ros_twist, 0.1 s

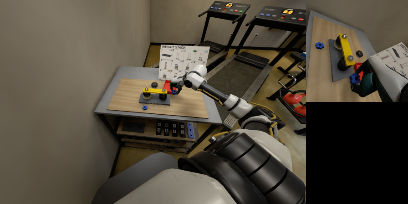R 451 -425 1004, 0 0 -100, 98 21 0, 16, tips 14 24 124, 15 67 125, 7 45 64, -10 42 57, -21 41 52. Base. Head -28 49. Camera 63 -43 1506, 57 -31 -76, -47 -88 0

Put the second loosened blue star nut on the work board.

twist: {linear: {x: -0.031, y: -0.043, z: -0.113}, angular: {x: 0.02, y: 0.01, z: -0.72}}
gripper: {position: 0.001}
thumb: {thumb_x: 0.000, thumb_y: 0.000, thumb_z: 0.000}
index: {index_x: 0.000, index_y: 0.000, index_z: 0.000}
middle: {middle_x: 0.000, middle_y: 0.000, middle_z: 0.000}
ring: {ring_x: 0.000, ring_y: 0.000, ring_z: 0.000}
little: {little_x: 0.000, little_y: 0.000, little_z: 0.000}
cmd_vel: {linear: {x: 0.000, y: 0.000}, angular: {z: 0.00}}
head: {pan: 0.00, tilt: 0.00}
